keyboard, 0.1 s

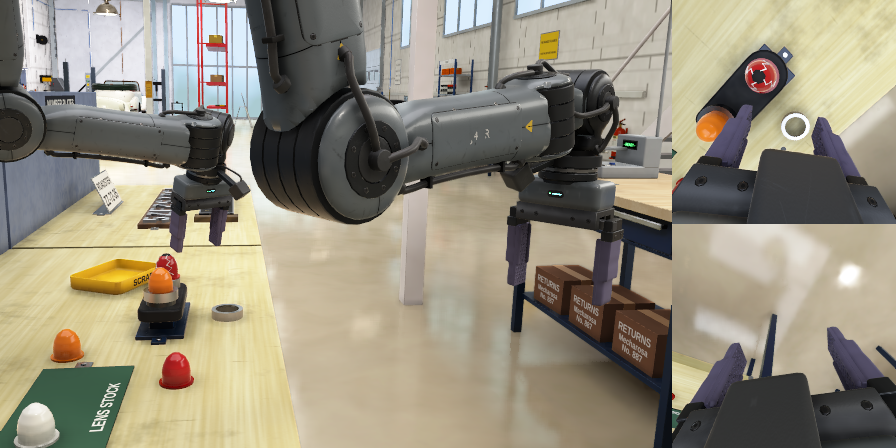R 264 209 738, 0 100 0, 71 0 -70, 94. L -249 265 1166, -17 97 19, 73 -1 69, 70. Base. Camera 407, 0 19 98, 100 -2 0

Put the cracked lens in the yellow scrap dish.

L> a14 r1 w1 i2 e2 j2 x8
